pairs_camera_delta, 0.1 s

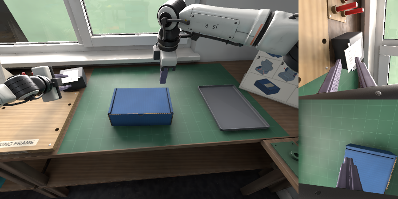R 58 -82 562, -1 54 84, 4 84 -54, 0. L -406 -88 644, -11 -20 97, -18 -96 -22, 38. Base. Head -5 43. Camera 1230, 0 -73 -69

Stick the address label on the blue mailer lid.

R: position x=+0 y=+1 z=+1 rotation rx=-0.1 ry=+0.1 rz=+0.1 grip=+4 | L: position x=-2 y=-8 z=+19 rotation rx=+0.1 ry=+0.0 rz=+0.1 grip=-4 | base forward=+0 left=+0 turn_left=+0.0
